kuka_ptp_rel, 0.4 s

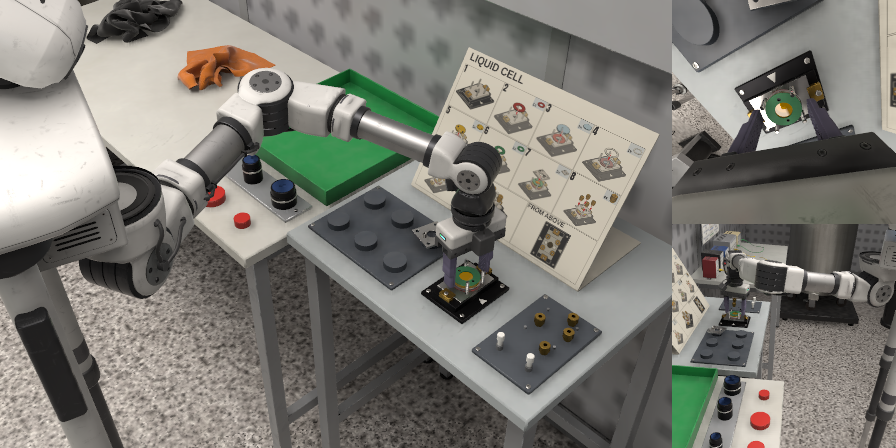R joints -40 99 98 95 82 81 33, 776 -59 51, 0 0 -100, 100 6 0, 62. Torso joints 592. Base. Camera 188 -878 1006, 30 70 -64, 91 -42 -4

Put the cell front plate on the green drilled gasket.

PTP_REL {A1 -2.35, A2 1.83, A3 -2.07, A4 -0.17, A5 -2.03, A6 1.92, A7 2.94}
GRIP(67.9)
